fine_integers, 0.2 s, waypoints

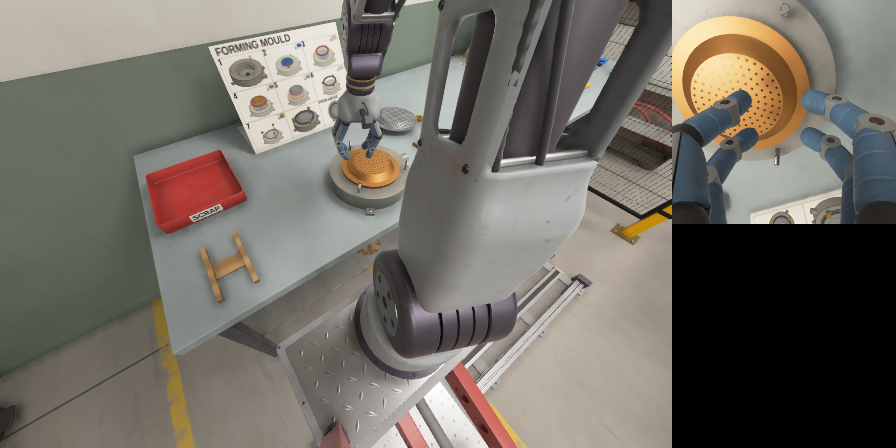R 677 -163 120, 1 0 -100, 38 92 1, 41, tips 19 -34 149, 18 23 147, -18 23 147, -18 -32 149. Base. Camera 283 151 490, 48 -31 -82, -54 -84 0
67737,-16311,11983,6134,30697,92,4109,1896,-3444,14913,1842,2265,14676,-1842,2268,14685,-1842,-3225,14854,0,0,0

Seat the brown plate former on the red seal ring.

66372,-19770,12395,6145,30734,67,3095,1841,-2394,14700,1842,2256,14681,-1842,2259,14690,-1842,-2433,14672,-4,4,-1
